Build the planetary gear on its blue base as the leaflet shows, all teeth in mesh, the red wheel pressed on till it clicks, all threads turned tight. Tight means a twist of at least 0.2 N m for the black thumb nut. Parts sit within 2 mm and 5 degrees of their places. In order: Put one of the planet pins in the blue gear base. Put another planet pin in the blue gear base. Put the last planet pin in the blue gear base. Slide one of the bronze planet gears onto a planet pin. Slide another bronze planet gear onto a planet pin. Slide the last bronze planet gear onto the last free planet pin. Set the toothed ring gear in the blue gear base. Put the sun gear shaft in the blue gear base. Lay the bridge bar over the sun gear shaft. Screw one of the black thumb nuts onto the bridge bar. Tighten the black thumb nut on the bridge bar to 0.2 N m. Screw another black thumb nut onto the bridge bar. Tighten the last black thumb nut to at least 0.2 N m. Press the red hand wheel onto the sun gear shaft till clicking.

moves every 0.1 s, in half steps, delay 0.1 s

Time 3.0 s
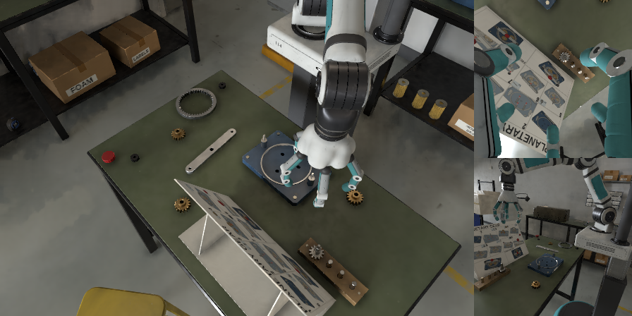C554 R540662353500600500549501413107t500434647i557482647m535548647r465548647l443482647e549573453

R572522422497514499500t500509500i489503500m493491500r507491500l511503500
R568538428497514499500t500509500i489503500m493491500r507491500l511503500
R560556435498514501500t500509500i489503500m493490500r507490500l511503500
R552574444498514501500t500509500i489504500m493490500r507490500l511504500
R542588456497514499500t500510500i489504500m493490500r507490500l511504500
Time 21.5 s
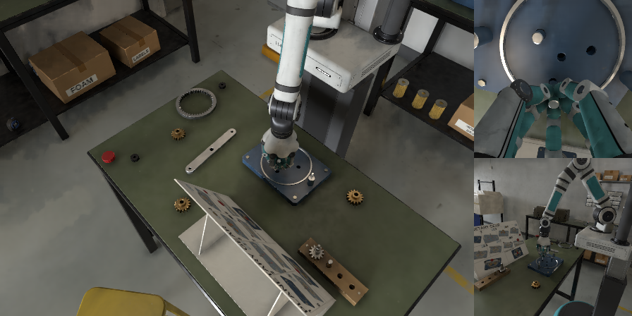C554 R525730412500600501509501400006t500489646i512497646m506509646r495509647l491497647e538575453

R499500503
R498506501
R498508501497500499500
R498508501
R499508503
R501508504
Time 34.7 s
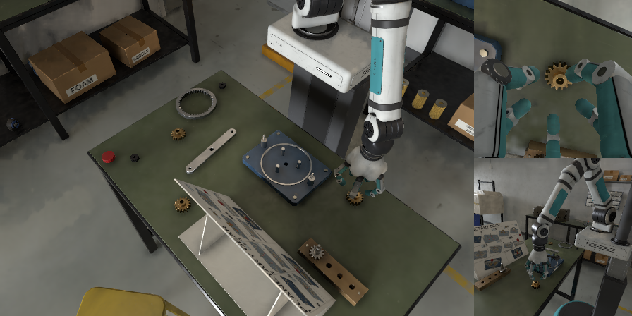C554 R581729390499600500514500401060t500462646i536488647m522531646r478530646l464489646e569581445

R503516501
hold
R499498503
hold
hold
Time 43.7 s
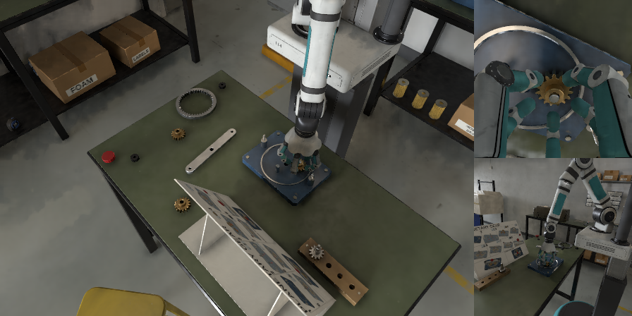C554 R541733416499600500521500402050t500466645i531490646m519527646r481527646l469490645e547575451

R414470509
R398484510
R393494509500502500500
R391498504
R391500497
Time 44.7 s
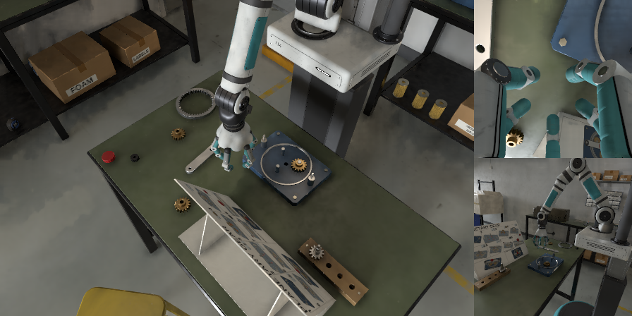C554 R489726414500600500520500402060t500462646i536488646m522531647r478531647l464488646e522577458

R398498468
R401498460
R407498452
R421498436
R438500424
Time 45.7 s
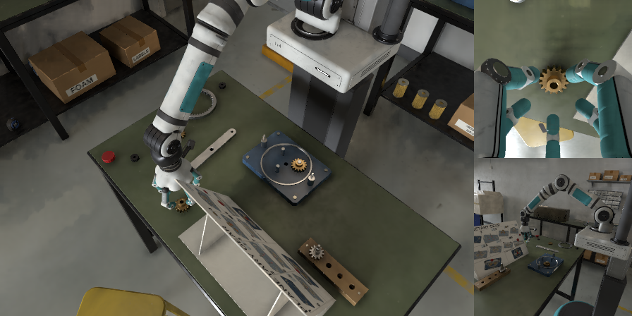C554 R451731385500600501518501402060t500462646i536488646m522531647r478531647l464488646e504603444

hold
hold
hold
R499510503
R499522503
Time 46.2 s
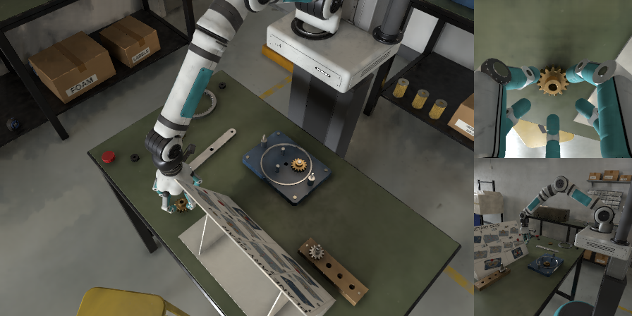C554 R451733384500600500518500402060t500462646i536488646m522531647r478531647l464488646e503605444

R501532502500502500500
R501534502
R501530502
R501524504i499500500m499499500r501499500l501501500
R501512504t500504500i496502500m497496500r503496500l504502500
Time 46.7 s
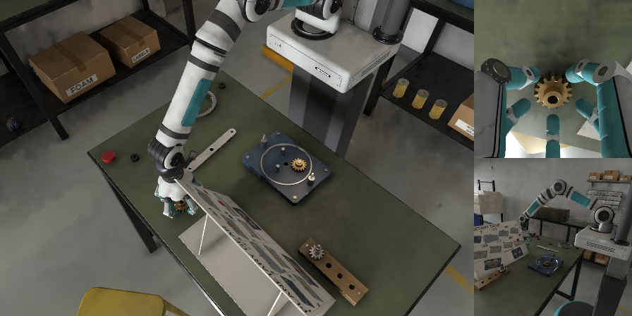C554 R451741384500600500518500402060t500462646i536488646m522531647r478531647l464488646e502610442

R499506503t500508500i493503500m495493500r505493500l508503500
R499500503t500510500i491503500m494491500r506491500l510503500
Rt500502500i497501499m497496499r503496499l504501499
Rt500511495i483505493m489485492r511485492l517505492
Rt500523487i469510481m480473479r519473479l531510480
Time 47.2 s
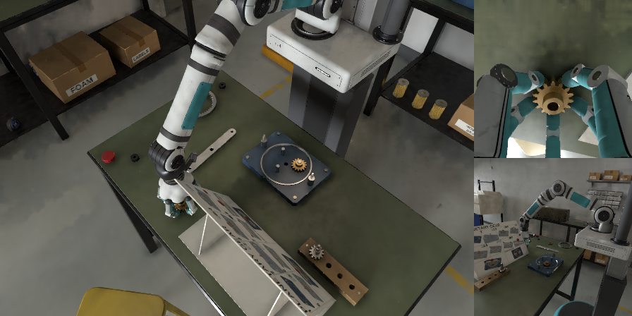C554 R451743384500600500518500402044t500470647i529490646m518524647r482524647l471491647e501612441

Rt500530482i462513473m476467471r524467472l539513472
R501496502t500528483m477469473r523469473l537513473
Ri465512475
hold
hold
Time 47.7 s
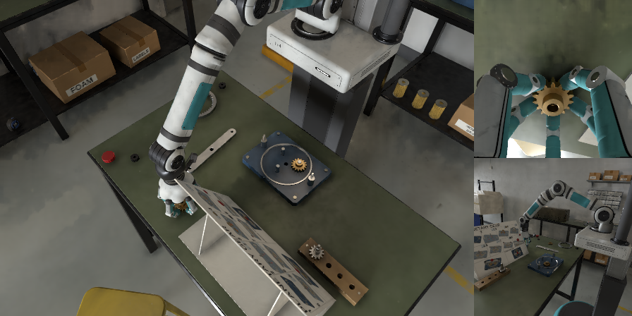C554 R451744384500600500518500402038t500473644i526491644m516522645r484522645l474492645e501612441

hold
hold
hold
R501494504
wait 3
R501484502500498500500
R501466504500496500500
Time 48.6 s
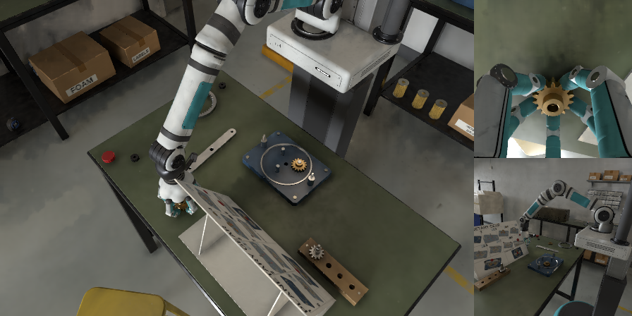C554 R451743384500600500518500402038t500473644i526491644m516522645r484522645l474492645e501611441

R501442510500492500500
R505424520500490500500
R510424541500490500500
R517438562500490500500
R535464577499488498500t500526484i465512475m477470474r521468474
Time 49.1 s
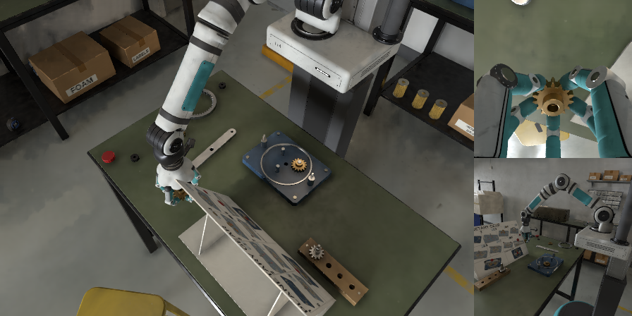C554 R453729389499600500524500403038t500473644i526491644m516522645r484522645l474492645e505599447

R556486582499488498500
R574498574500488500500
R588498558500488500500
R597498547502486499500
R600498539502486499500
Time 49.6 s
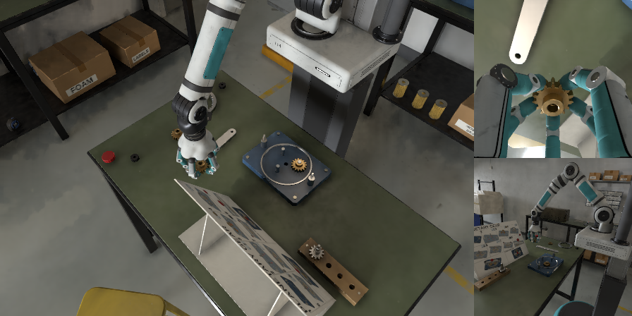C554 R471725408500600499536499407038t500473644i526492644m516522645r484522645l474491645e515581457

R601498535502488499500
R602496532500488500500
R604496525499486498500
R606498518499488498500
R604498508501488497500
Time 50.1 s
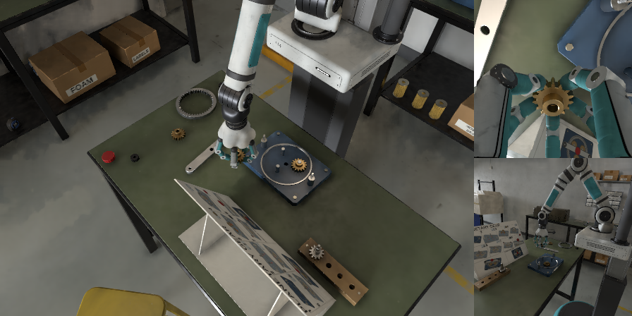C554 R496724416499600499547500411038t500473644i526492644m516522645r484522645l474491645e526574460

R602498494502488499500
R592502483500488500500
R576508480499490498500
R546518486499490498500
R521522495499492498500
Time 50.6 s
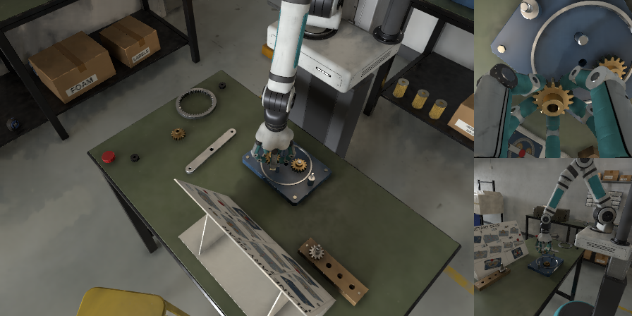C554 R522726413499600500556501417038t500473644i526492644m516522645r484522645l474491645e538572457

R506514500
hold
hold
hold
R499500503500498500500
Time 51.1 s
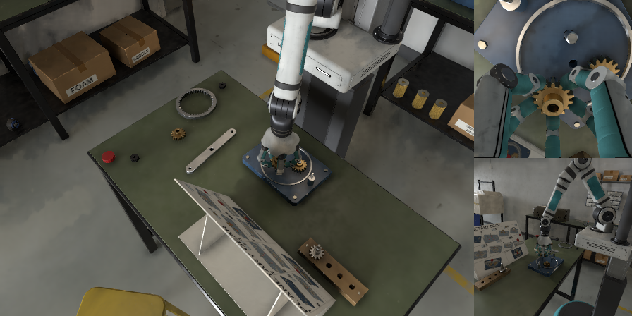C554 R525729412500600500559500419038t500473644i526492644m516522645r484522645l474491645e539574454

R499504503
R499508503
R501508502
R501506502
R501506502l536514474
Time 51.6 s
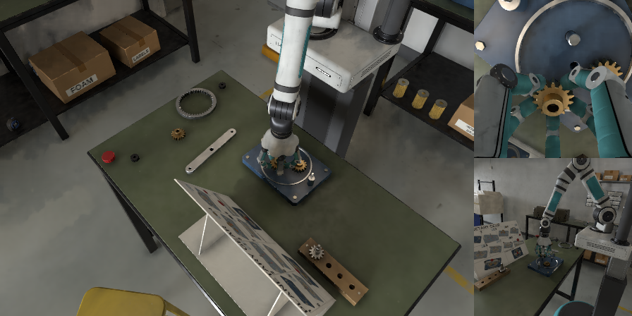C554 R525731412500600500559500420038t500473644i526492644m516522645r484522645l474491645e538576452

R499508503
R499508503
R501508504
R501506504
R501506502
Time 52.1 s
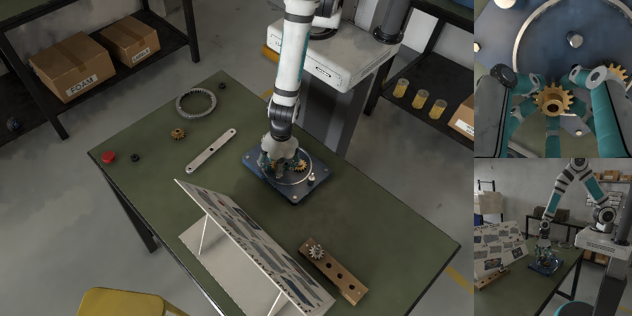C554 R525734412500600500559500420038t500473644i526492644m516522645r484522645l474492645e537577450

R499506503
R499508503
R501508504
R501508504
R501506502
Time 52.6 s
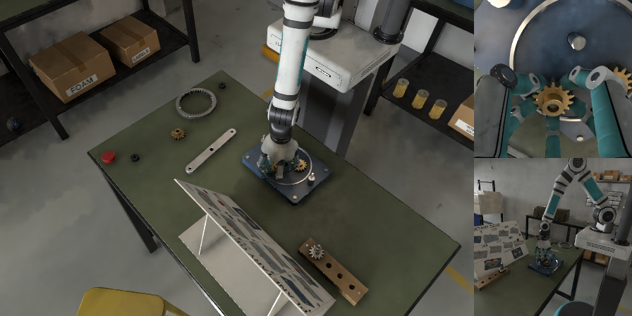C554 R525737412500600500559500420038t500473644i526492644m516522645r484522645l474492645e536579448

R499506503
R499506503
hold
hold
R501498502
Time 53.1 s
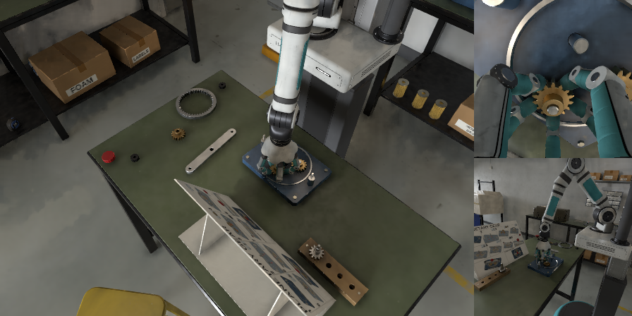C554 R525739412500600500559500420038t500473644i526492644m516522645r484522645l474492645e536581446

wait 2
Rt500521488i471510481m481474480r518473480l530512480
Rt500509496i488504494m492489494r507489494l513505494
Rt500499500i499500500m500500501r500500501l501500500
R499496504i501500500m500501500r500501500l499500500
hold
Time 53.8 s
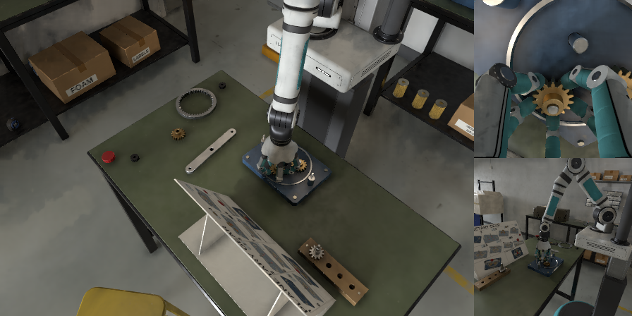C554 R525739412500600500559500420042t500471645i528491645m517523646r483523646l473491646e536581446

R501496502i499501499m499499499r501499499l502501499
R501484502t500500499i500500499m500499499r500499499l500500499
R499470503t500495500i504498500m503503500r497503500l496498500
R489458510t500492501i507497501m505506500r496506500l493497500
R476454517t500492502r496506501l493497501
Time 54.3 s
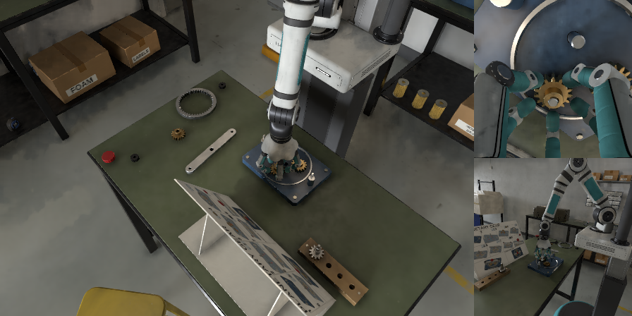C554 R524734412500600500559500420048t500468645i531490645m519526646r481526646l470490645e537578449

R448462528499502498500t500496501l496499501
R425472539m501502501
R411482548500502500500
R407488549501504502500
R405494550
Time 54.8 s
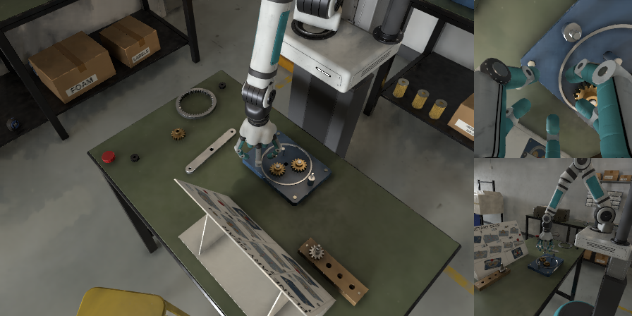C554 R507727421501600499558499419060t500462646i535488646m523531647r478531646l464488646e531573460

R405496550501502502500i501500501
R405498550501504502500
R403500550
R403500550500504500500
R403498550
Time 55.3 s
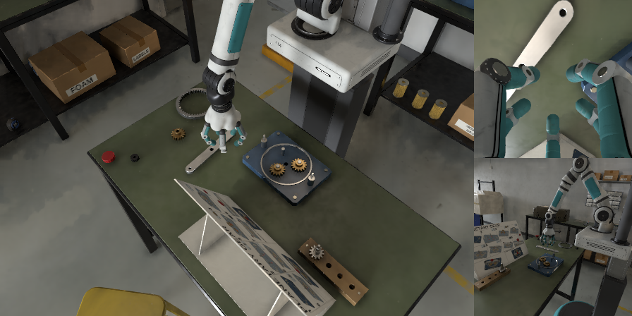C554 R481726434501600499556499417060t500462646i537488647m522531647r478531646l464488646e518574467

R405500550501504502500
R405502550
R405506550501502502500
R406510547501504502500
R416516544
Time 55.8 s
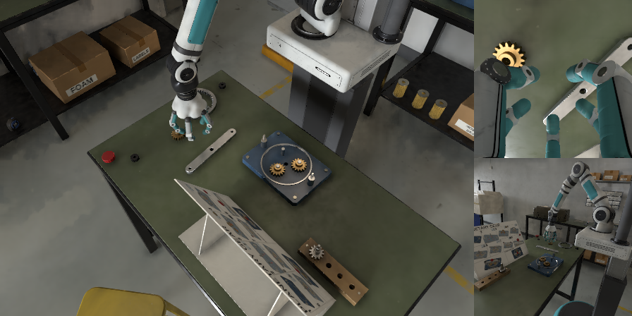C554 R455727447501600499553499415060t500462646i537488647m522531647r478531646l464488646e505579474

R428522538501502502500
R452524525501502502500
R476522515
R492512507501502502500
hold
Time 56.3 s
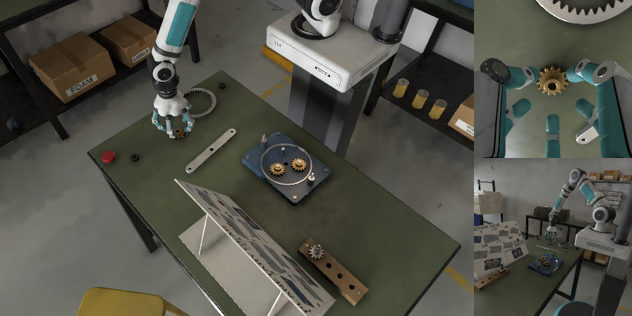C554 R441733454501600499551499414060t500462646i537488647m522531647r478531646l464488646e495587477

hold
hold
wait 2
R502500499
hold
hold
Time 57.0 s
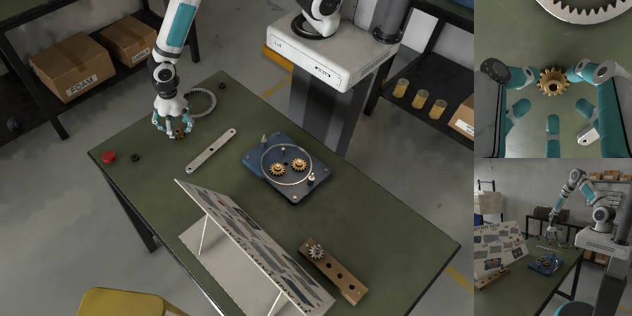C554 R441734454500600500551500414060t500462646i537488647m522531647r478531646l464488646e494587477

hold
R503510501
R503520503
R503528503502502499500
R501532502
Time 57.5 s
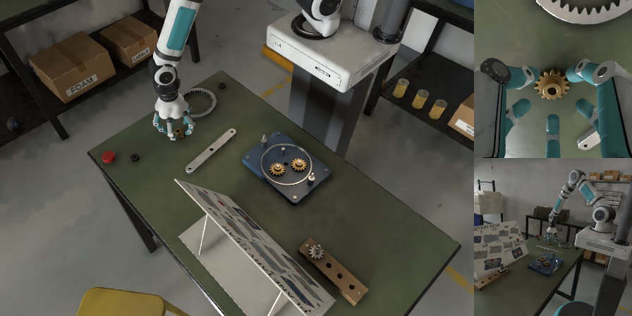C554 R441737454500600500551500414060t500462646i537488647m522531647r478531646l464488646e493588477

R501530502
R501522504t500500501i498501500m499498500r501499500l501500500
R501512502t500504501i494502500m497496500r503496500l505501500
R503506501t500507500i491503500m495493500r505493500l508503500
Rt500510500i490503500m494491500r506491500l510503500
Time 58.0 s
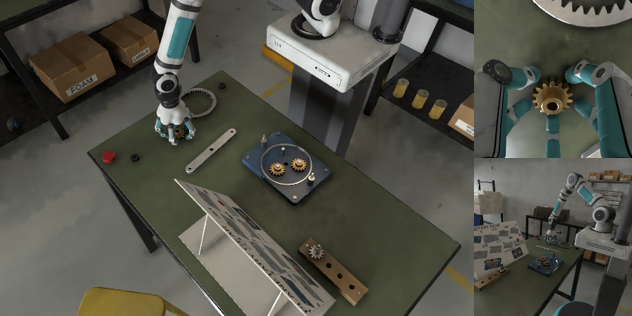C554 R441743454500600501550500413055t500464647i533489647m521529647r479528647l467489646e490593475

Rt500506500i494502500m497496500r503496500l504502500
Rt500505500i499500500m497495500l499500500
Rt500511494i483506491m490486492r510486492l517505492
Rt500523487i468510479m480473480r520473480l533510480
Rt500531480i458514468m475465468r526465468l542514469
Rr525467470l539513470
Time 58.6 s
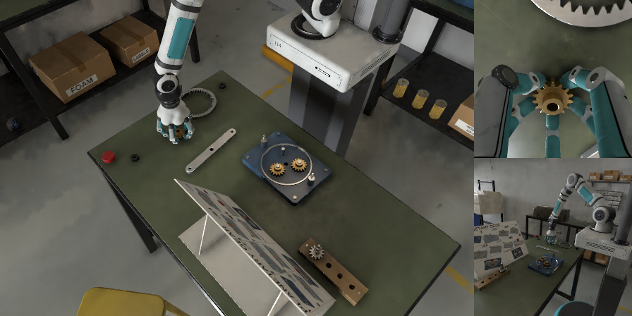C554 R441743454500600501550500413040t500472646i526491646m516522646r483522646l473491646e490593475

Rt500528482i460513470m476467470r524467471l538513471
Ri461512471m476467471l538512472
hold
R500490500498500501500
R501474502
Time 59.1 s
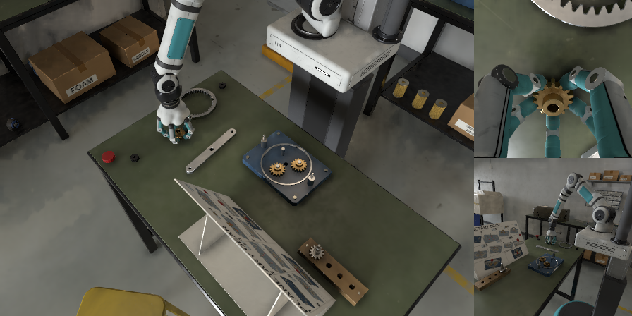C554 R441743454500600500550500413038t500473645i525492645m515522646r484522645l474492645e490593475

R508452499498498501500
R520428497
R537416491500498500500
R561418485
R581432478500496500500
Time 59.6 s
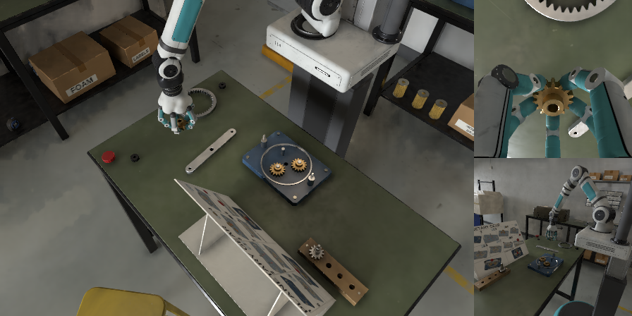C554 R447727453499600499551500414038t500473645i525492645m515522646r484522645l474492645e498583477

R595450474
R603466473499498498500
R605480472501496497500
R607488472
R608494471499498498500
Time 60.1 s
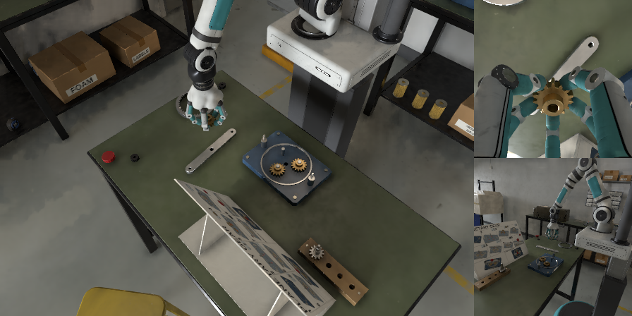C554 R473717445499600500554500416038t500473645i525492645m515522646r484522645l474492645e518570478

R608498471497496499500
R607500472t500527483m477466470r525468471l538513472
R607500472499498498500
R608502471499496498500
R608506471
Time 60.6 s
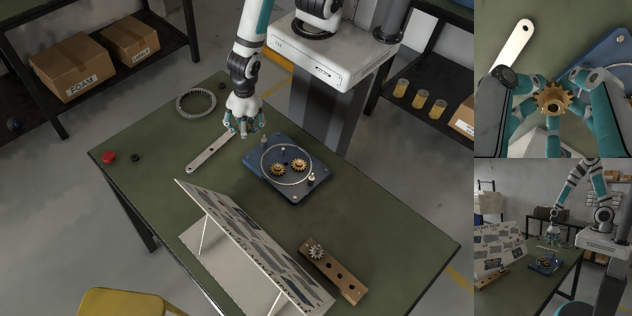C554 R502717437499600500556500417038t500473645i526492645m516522646r484522645l474492645e532565475

R607512472499498498500
R597524475499498498500
R583538478499496498500
R560542483
R529538492
